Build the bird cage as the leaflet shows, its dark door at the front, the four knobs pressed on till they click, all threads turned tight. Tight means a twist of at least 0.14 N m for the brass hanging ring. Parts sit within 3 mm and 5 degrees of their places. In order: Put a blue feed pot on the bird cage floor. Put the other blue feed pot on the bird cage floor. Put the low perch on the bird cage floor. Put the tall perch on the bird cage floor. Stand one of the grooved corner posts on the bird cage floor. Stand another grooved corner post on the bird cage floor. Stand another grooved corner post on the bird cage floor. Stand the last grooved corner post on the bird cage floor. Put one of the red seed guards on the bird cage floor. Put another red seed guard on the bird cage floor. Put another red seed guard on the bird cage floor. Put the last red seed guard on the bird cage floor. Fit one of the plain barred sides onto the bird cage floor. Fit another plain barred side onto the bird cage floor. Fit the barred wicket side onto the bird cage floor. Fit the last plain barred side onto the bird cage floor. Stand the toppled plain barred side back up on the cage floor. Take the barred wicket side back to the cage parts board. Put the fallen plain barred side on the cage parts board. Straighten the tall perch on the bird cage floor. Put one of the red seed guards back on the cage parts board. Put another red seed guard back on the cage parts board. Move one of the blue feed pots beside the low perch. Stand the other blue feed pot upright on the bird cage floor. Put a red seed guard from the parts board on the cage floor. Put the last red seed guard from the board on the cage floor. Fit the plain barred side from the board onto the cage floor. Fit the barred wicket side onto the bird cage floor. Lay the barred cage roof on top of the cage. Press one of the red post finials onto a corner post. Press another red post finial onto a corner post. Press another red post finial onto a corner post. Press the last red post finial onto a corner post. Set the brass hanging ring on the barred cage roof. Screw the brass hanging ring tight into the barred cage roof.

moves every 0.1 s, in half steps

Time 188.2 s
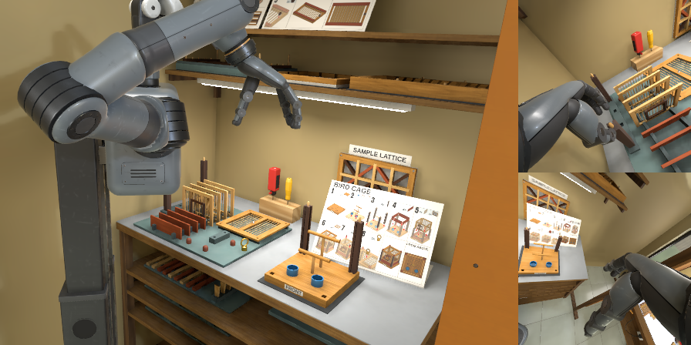C517 R503538469500600500598500521096t517487622i529606623m506607625r482607621e431524397 L405625686513599489438500421038t516481623i526426625m506426624r487459566e363590588

L500516500
L500534497498500499500
L500544497
L500546500
L502538501
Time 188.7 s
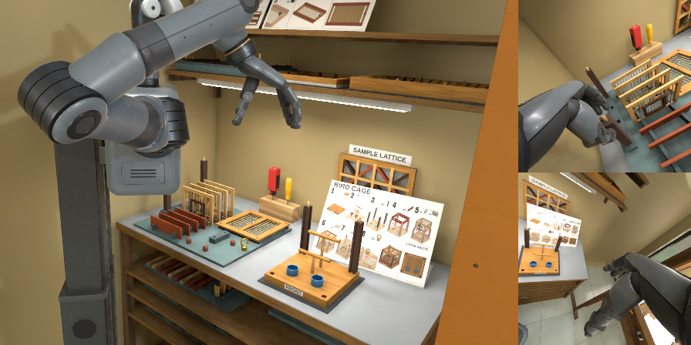C517 R503538470500600500598500521096t517487622i529606623m506607625r482607621e431524397 L405635686514598488438499421038t516481623i526426625m506426624r487459566e365592587

L500530500
L500516500
hold
hold
Lt501498500i500502500m500502500
Lt501495500i500505500m500504500
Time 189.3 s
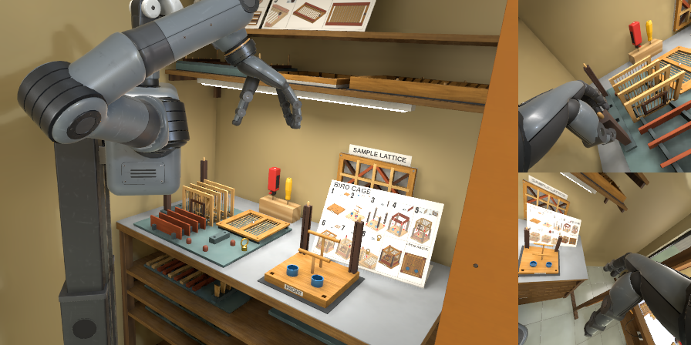C517 R503538470500600500598500521096t517487622i529606623m506607625r482607621e431524397 L405637686514598489438499421036t517480623i526427625m506427624r487459566e366594586

hold
Lt500496500i500505500m500504500
Lt500497500i500505500m500504500
Lt500497500i500505500m500504500
Lt500497500i500505500m500504500
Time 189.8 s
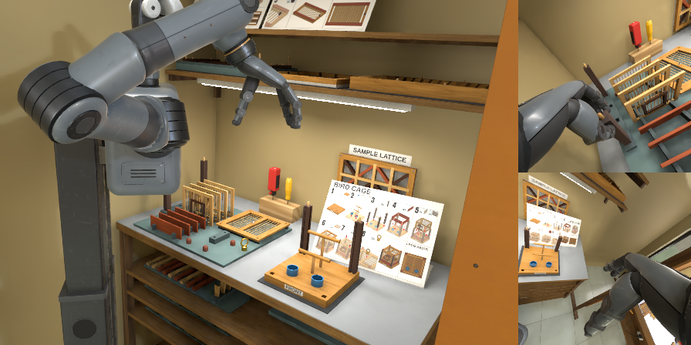C517 R503538470500600500598500521096t517487622i529606623m506607625r482607621e431524397 L405637686514598489438499421024t517474623i525435625m506433624r487459566e366594586

Lt500496500i500505500m500504500
Lt500501500i500500499m500504500
Li500499500m500504501
Lt500493499i500504499m500501500
Lt502479495i499511498m500506497r500500498
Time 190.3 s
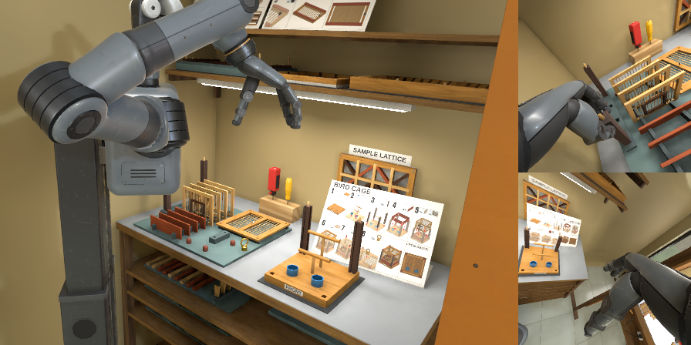C517 R503538470500600500598500521096t517487622i529606623m506607625r482607621e431524397 L405637686514598489438499421021t517474624i525437625m506436625r487459566e366594586

Lt503468489i499516495m500512494r500500497
Lt504467487i499518494m500515493
Lt504467487i498519493m500516493r500500497
Lr500500497
hold
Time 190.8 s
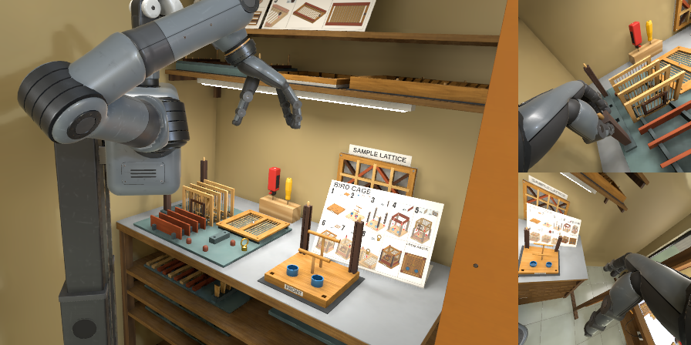C517 R503538470500600500598500521096t517487622i529606623m506607625r482607621e431524397 L405637686514598489438499421018t516471623i525438625m506437624r487459561e366594586

Lr500500497
hold
L500498500
L500480500r500499498
L500460500
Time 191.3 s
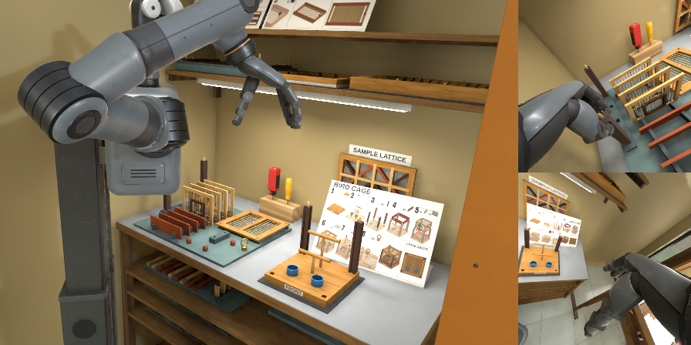C517 R503538470500600500598500521096t517487622i529606623m506607625r482607621e431524397 L405635686514598489439499421018t516472624i525438625m506437624r487459558e365593586

L502446497500502500500
L510440490499504502500t506467486r500499499
L528434479498512503500
L547432463496522502500
L563436452495530504500
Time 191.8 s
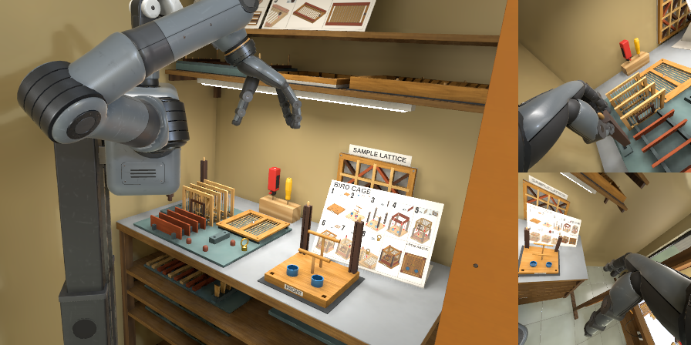C517 R503538470500600500598500521096t517487622i529606623m506607625r482607621e431524397 L413617680510598486430497429018t517471623i525437625m506437624r486457557e362588588

L575446446494534505500
L579456444495534506500e508500526
L580464442496534505500e523516529
L585468443495536504500e523508537
L588472446495536504500
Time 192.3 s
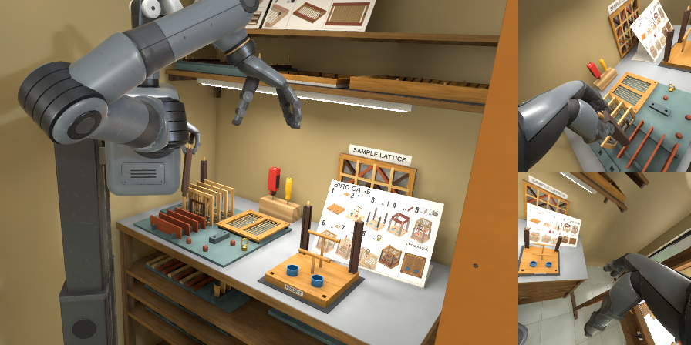C517 R503538470500600500598500521096t517487622i529606623m506607625r482607621e431524397 L435606664499598480411490456018t517471623i525437625m506437624r486457557e364588595

L588478446496534505500
L589482444498534503500
L591486445498534503500
L591490445498532503500
L592496444499530502500
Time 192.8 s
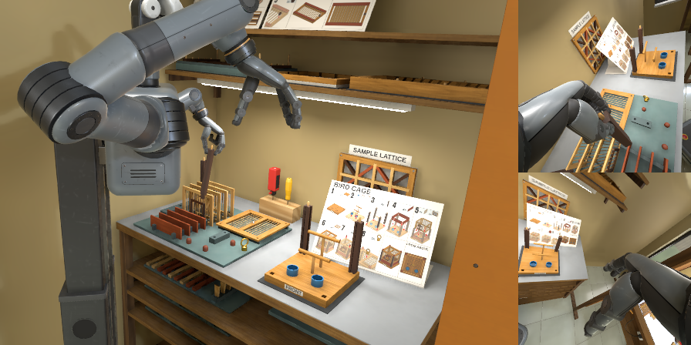C517 R503538470500600500598500521096t517487622i529606623m506607625r482607621e431524397 L459603649489597480402486486018t517471623i525437625m506437624r486457557e371585609

L590500442500530500500
L586506442500530500500
L585510439500528500500
L583514435501526498500
L580516432500526497500
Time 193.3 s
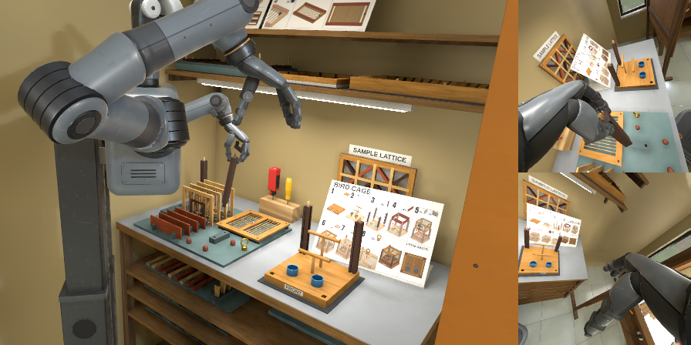C517 R503538470500600500598500521096t517487622i529606623m506607625r482607621e431524397 L483605632483597485402485513018t517471623i525437625m506437624r486457557e384583622

L577520430500524497500
L572524429500522497500
L569526427498522496500
L566526424498522496500
L562528419499520494500
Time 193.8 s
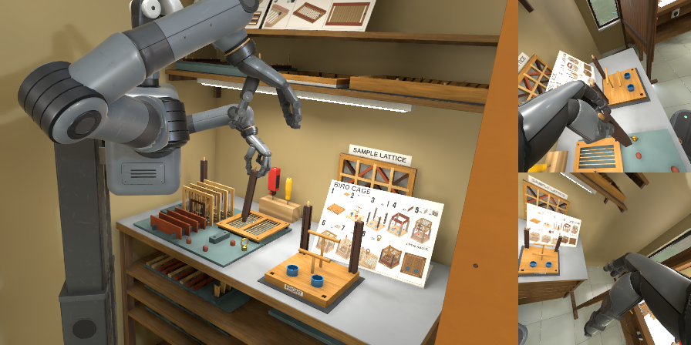C517 R503538470500600500598500521096t517487622i529606623m506607625r482607621e431524397 L502612612481597488407486535018t517471623i525437625m506437624r486457557e400582631

L558528416498518493500
L553526412498518493500
L547526410496518492500
L540524405496516492500
L534520401496516492500
